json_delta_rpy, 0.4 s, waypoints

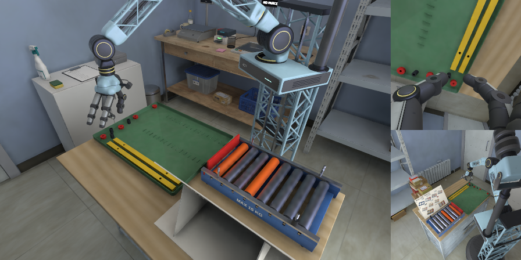R 871 14 184, 3 4 -100, 67 74 5, 28, tips 0 -27 176, 30 124 157, 0 25 178, -30 125 157. Base. Camera 860 930 715, -30 -74 -60, -93 38 0

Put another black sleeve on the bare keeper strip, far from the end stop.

{"arm": {"position": {"x": 47.9, "y": -64.4, "z": -45.8}, "rotation": {"roll": -0.4, "pitch": -0.4, "yaw": -3.3}, "thumb": {"thumb_x": 0.0, "thumb_y": 0.7, "thumb_z": 0.3}, "index": {"index_x": 0.0, "index_y": -0.4, "index_z": -0.2}, "middle": {"middle_x": 0.0, "middle_y": 0.0, "middle_z": 0.1}, "ring": {"ring_x": 0.0, "ring_y": 0.6, "ring_z": 0.1}}, "base": {"forward": -0.1, "left": 0.0, "turn_left": 0.0}}
